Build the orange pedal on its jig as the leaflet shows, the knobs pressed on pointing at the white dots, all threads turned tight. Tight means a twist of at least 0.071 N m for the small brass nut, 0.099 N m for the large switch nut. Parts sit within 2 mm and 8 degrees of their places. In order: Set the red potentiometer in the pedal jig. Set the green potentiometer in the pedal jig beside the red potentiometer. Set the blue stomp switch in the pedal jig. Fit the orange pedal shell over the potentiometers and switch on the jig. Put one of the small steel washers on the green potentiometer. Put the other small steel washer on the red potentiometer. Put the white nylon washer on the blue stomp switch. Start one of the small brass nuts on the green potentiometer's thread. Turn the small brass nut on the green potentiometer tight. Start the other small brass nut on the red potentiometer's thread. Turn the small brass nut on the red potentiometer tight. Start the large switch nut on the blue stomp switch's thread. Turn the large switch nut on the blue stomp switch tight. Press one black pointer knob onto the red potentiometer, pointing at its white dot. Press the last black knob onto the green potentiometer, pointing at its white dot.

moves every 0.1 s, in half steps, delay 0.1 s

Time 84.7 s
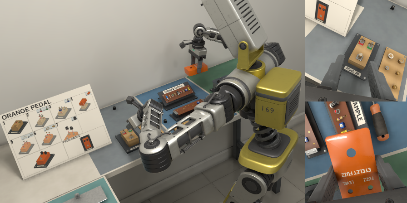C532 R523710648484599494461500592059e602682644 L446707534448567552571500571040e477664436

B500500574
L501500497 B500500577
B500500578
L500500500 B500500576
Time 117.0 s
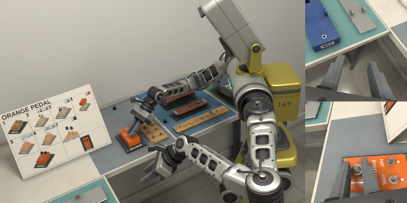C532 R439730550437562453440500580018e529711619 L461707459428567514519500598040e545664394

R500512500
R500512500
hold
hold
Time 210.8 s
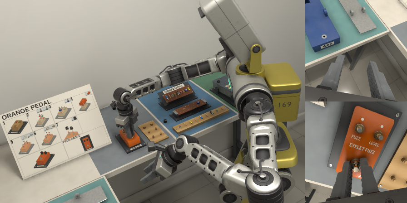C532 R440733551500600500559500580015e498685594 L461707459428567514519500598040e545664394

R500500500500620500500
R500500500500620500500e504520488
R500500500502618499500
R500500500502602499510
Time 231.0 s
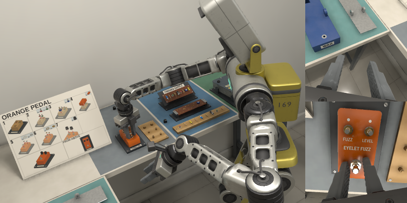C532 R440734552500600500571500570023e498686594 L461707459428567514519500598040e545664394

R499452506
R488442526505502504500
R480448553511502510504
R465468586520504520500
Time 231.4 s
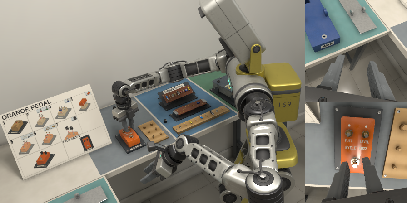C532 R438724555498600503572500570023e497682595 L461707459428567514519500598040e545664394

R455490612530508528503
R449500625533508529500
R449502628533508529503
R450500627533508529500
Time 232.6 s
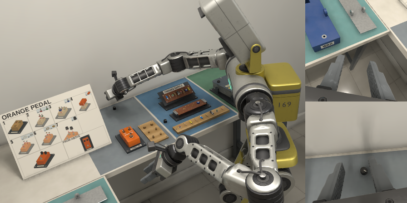C532 R410723629455561565582499557040e503676613 L461707459428567514519500598040e545664394

R493546519
R497540507
R500532500500500500500
R500516500
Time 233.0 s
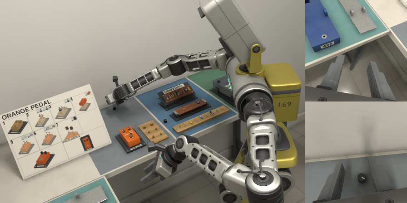C532 R408732633454559566582500557040e502679610 L461707459428568514519500598040e545664394

hold
hold
hold
R501514497500500500495
R503528498500500500491
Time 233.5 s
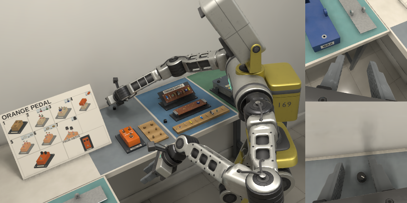C532 R409733633454559567582500557040e502680609 L461707459428567514519500598040e545664394

R503532498
R503528501
R502526499
R501522497500500500497
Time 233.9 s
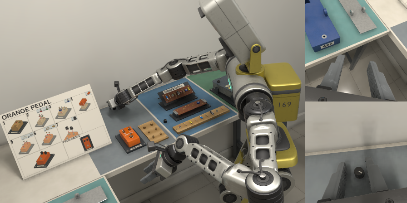C532 R409739633454559567582500557031e502683606 L461707459428567514519500598040e545664394

R499516498
R500512500
R500506500
hold
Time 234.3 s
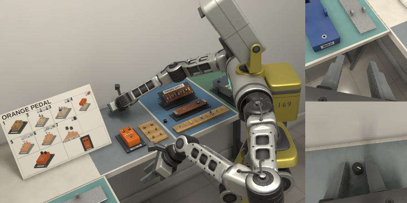C532 R409743633454559567582500557028e501685604 L461707459428567514519500598040e545664394

hold
R500500500
R500500500500500500472
hold
hold
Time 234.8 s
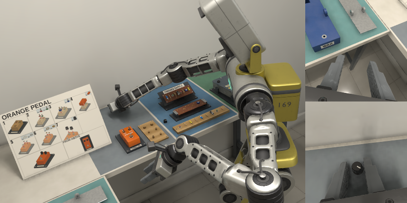C532 R409743633454559567582500557017e501685604 L461707459428567514519500598040e545664394

hold
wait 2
R501478497
R502458492500498500500
R503462482500482500500e516466554
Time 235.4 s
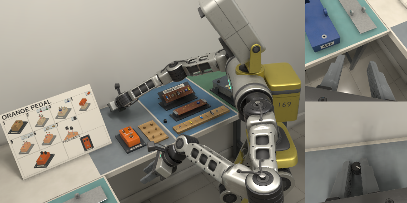C532 R409740632454559566582500557016e502684605 L461708459428568514519500598040e545664394

R503476467500466500500
R507484451500452500500
R511484436498442501500
R512482430500438500500
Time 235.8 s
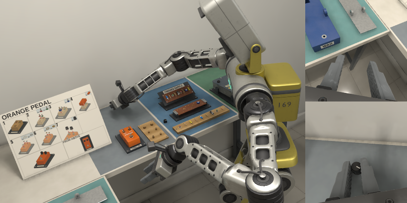C532 R410735623437559551563500578016e507678618 L461708459428567514519500598040e545664394

R513482428500438500500
R512484426500436500500
R515482427500436500500e529476534
R518482427499438498500e522468527
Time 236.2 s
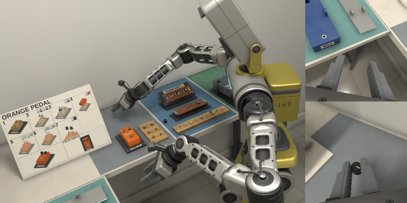C532 R413731608421558517520500598016e516674630 L461707459428567514519500598040e545664394

R519482429497438499500e515466519
R520484428499438498500e506460510
R521484429500440500500e491440494 Le502498499
R516486447500454500500e483438485
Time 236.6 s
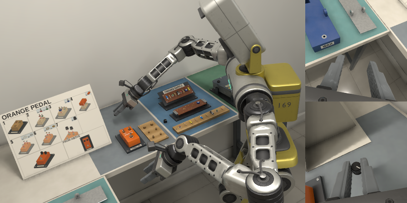C532 R417728594421559483480500598016e519667634 L461707459428567514519500598040e545664394

R509490466500470500500e478442476
R507494474498478501500
R507494477500480500500e473434458
R508492479500480500500e477454465
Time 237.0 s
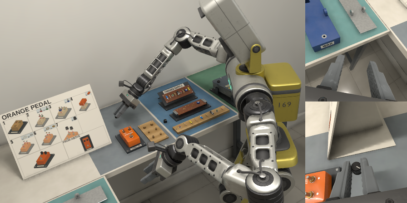C532 R420725584428558461453500588016e515653630 L461708459428568514519500598040e545664394

R512492474500476500500e489482483
R517490456500462500500e490496488
R523488440500448500500e485498481
R527488438502444499500e481498474
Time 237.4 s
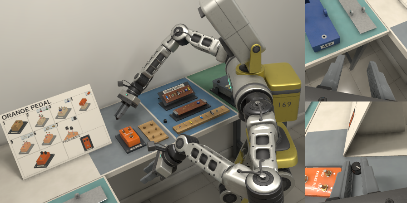C532 R423722576440558445432500574016e511647624 L461707459427567514519500598040e545664394

R527488445502448499500e477502472
R523488454499454498500
R520494464499460498500
R513504473500472500500
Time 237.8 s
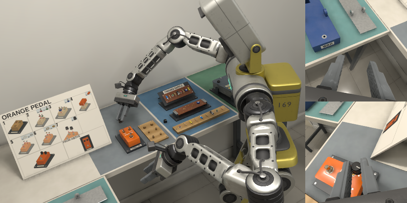C532 R428720565465559427410500544016e507647618 L461707459427567514519500598040e545664394

R509514480498484501500
R504520488
R502522496
R500514500
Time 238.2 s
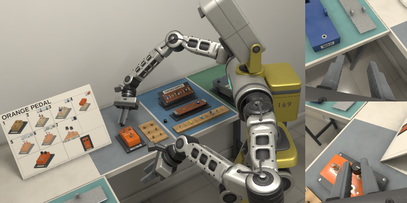C532 R430723561473558423406501534016e504651615 L461707459428567514519500598040e545664394

hold
hold
hold
R500502500502502499500
R502506499503504501500
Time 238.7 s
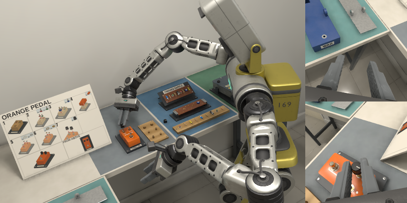C532 R430725561473558424406500534016e504652615 L461707459428567514519500598040e545664394

R501510497
R500510500
R498510501
R500510500
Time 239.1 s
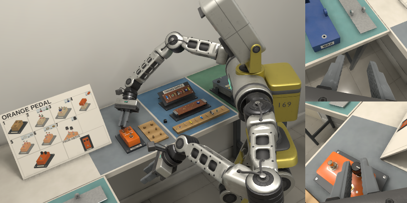C532 R430727561471559425407500536016e504652615 L461707459428567514519500598040e545664394

R500510500
R500510500
R500510500
R500510500
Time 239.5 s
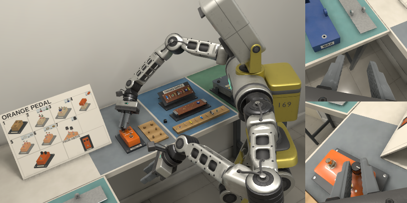C532 R430729561471559425407500536016e503654615 L461707459428567514519500598040e545664394

R500508500
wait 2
R500504500
R500508500
R500514500
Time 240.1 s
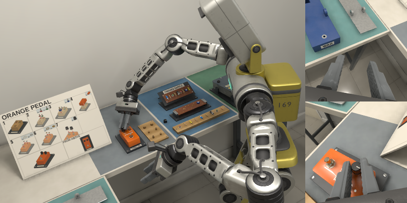C532 R430730561471559424407500536016e503655615 L461707459427567514519500598040e545664394

R500520500
R500526500
R500532500
R500536500
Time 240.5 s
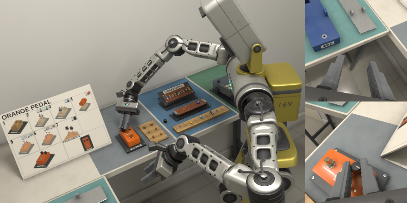C532 R430730561470557424407499536016e503656615 L462707459427567514519500598040e545664394

R501540502
R501542502
hold
R501540502
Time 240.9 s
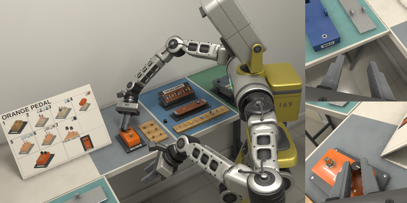C532 R430731561470556423407499536016e503657615 L462707458427567514519500598040e545664394

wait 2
R501536502
R501528502
R501520502
R501514502
R501510502
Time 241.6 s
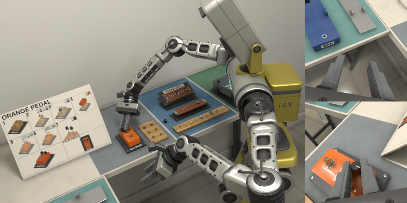C532 R430731561470557423407500536016e503657615 L462707459427567514519500598040e545664394

R501508502
R501506502503500498500
hold
hold
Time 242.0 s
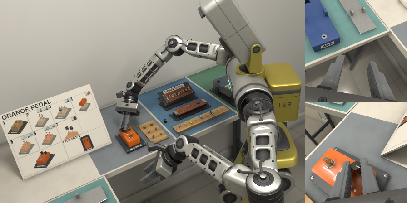C532 R430731561471558424407500536016e503656615 L461707459427567514519500598040e545664394

R500500500500500500500
hold
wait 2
R500500500500500500510
R500500500500500500507
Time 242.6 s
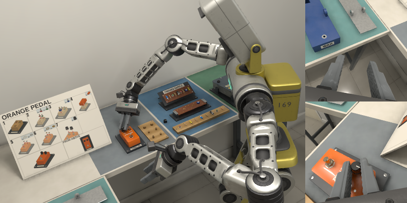C532 R430731561470558424407500536016e503656615 L461707459428567514519500598040e545664394

hold
hold
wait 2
R501482502502500499500
R504460500502502499504
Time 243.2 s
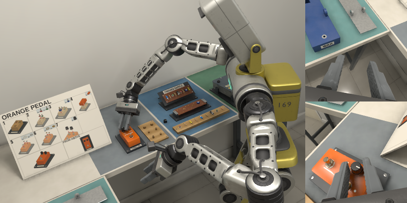C532 R430731561470558424407500536023e503656615 L461707459428567514519500598040e545664394

R513446494500512500500
R527444487497526502510
R541444486492540505500
R554444487490548506503
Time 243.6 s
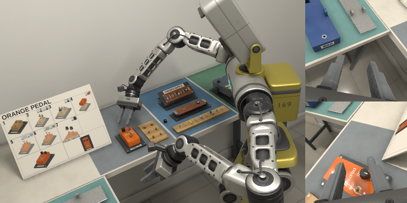C532 R433720560463558427411500545037e508645619 L461708459428567514519500598040e545664394

R564450511495554503500
R570456543501558497500e601534592
R573464574505558492500e608554583
R573474596507556486500e607554567
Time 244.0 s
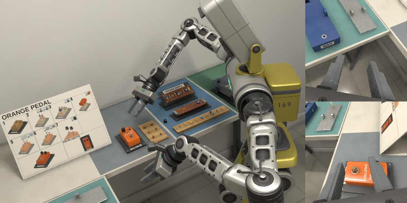C532 R446708562435553446436500577040e527647638 L461708459428567514519500598040e545664394

R567478602509552485500e596544546
R561484599507546486500
R550488586503542486500
R540492570501538487500
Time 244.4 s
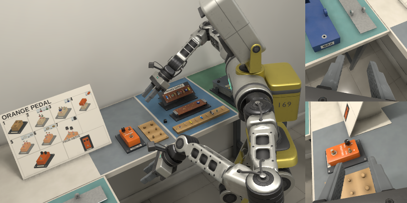C532 R461703584426563477470500595040e549656650 L461707459428567514519500598040e545664394

R531506552502528492500
R522522538502514496500
R512532523501506497500
R505530508
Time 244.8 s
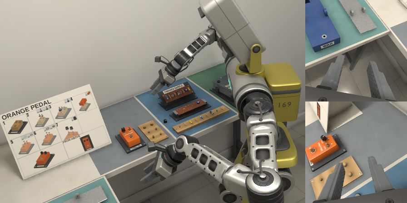C532 R469704596427567493490500600040e559660652 L461708459428567514519500598040e545664394

R501520502
hold
hold
hold
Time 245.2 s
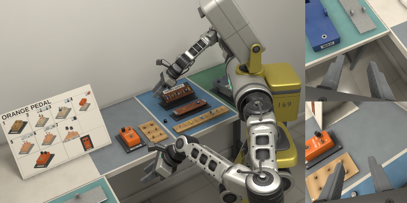C532 R469708597427568493491500600040e559661652 L461707459428567514519500598040e545664394

B500500495
B500500484
B500500469
R501500502 L499500503 B500500455
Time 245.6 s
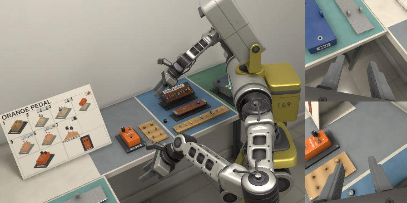C532 R472708600427568496494500600040e562661652 L459707462428567516522500598040e542664395

R502500503 B500500444
B500500435
L500500500 B500500430
B500500428
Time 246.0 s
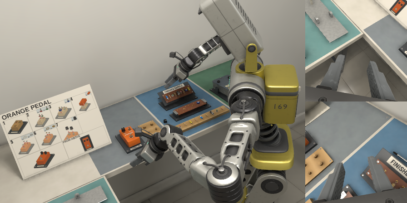C532 R488708618427568509512500599040e584661653 L451707485432567529539500592040e522664402

B500500429
L500500500 B500500434
B500500442
B500500452
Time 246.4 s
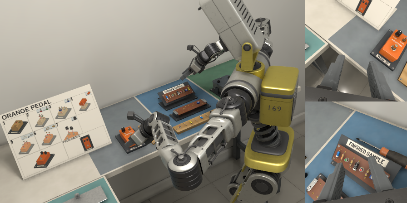C532 R510708634430568524533500595040e612661648 L446708512440568542557500582040e497664417

B500500464
B500500479
R497500499 L501500497
L500500496
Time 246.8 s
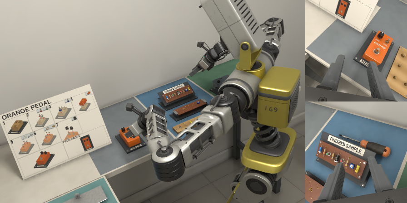C532 R521708640433568530541501591040e626661643 L445708524444568548565500576040e486664426

hold
hold
hold
L509506518500512500500
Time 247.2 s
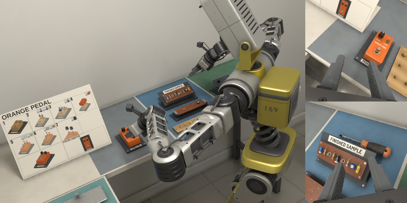C532 R520708640433568530541500591040e625661644 L445707523444567548565500576040e487664426

L518510539500526500500
L527516557499538498500
L532520569499546498500
L540524581499556498500
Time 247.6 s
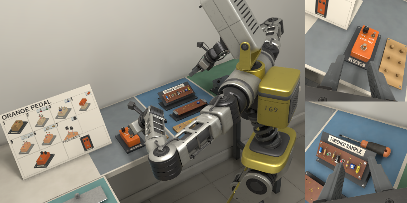C532 R520708640433568530541500591040e625661644 L450710533456568558580500560040e484665428

L546526587500562500500
L547526589500562500500
L547528589498564501500e452506573
L547526589498564501500e453504582
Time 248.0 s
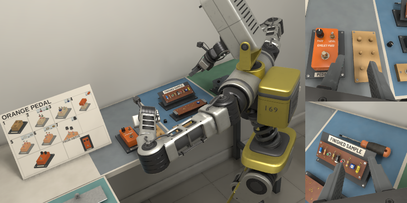C532 R520708640433568530541500591040e625661644 L459716552486569571598500519040e475668439

L547526584498564501500
L547528581498564501500
L546526580498564501500
L544524576498560501500
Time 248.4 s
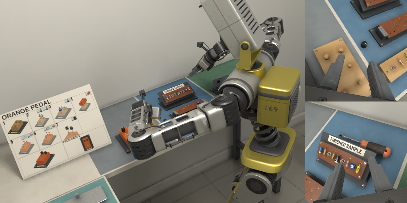C532 R520708640433568530541500591040e625660644 L469722570520570568596500471040e466671459

L541522569500556500500
L535518558500548500500
L527516547500540500500
L519522533501528502500
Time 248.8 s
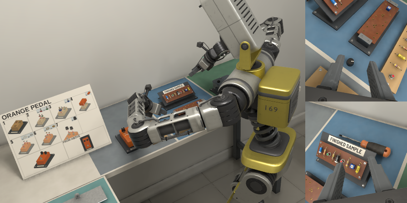C532 R520708640433568530541500591040e625660644 L478727585545570554577499436040e464678482

L511528521501516502500
L505528508
L502524503
L500516500498500501500
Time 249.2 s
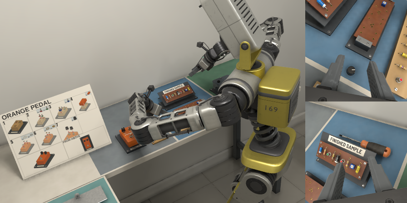C532 R520708640433568530541500591040e625660644 L480732589551570550570500428040e465682491

hold
hold
L499514503500498500496
L499528506503498501492
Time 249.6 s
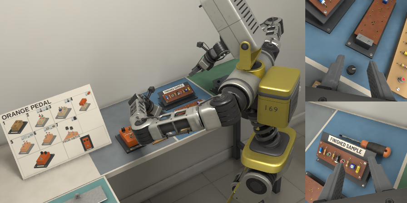C532 R520708640433568530541500591040e625660644 L480734589551571549570500428038e465683492

L500532504503498501500
L499528503500498500500
L501524502
L500520500500500500497
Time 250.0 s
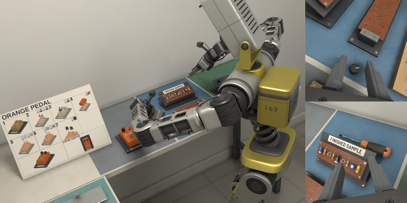C532 R520708640433568530541500591040e625660644 L480740590550571550571500429032e467686493

L500516500
L500512500
hold
L500502500
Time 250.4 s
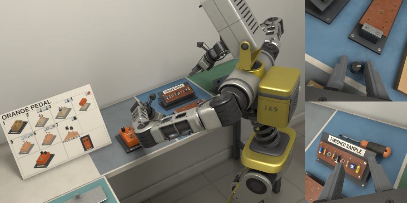C532 R520708640433568530541500591040e625660644 L480743590550570550571500429029e467688493

hold
hold
L500500500500500500472
hold
hold
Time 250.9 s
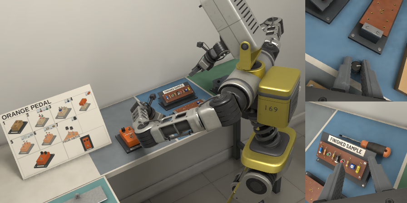C532 R520708640433568530541500591040e625660644 L480744590550571550571500429017e468688493

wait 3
L497478499
L494460499500496500500
L489462498500484500500
L482476495500468500500e486474464
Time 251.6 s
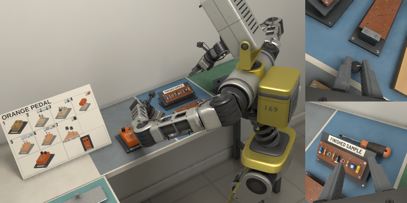C532 R520708640433568530541500591040e625660644 L480740590550570551571501430017e467686492

L471482492500454500500
L466484491500444500500
L462484489500442500500
L462484489500442500500
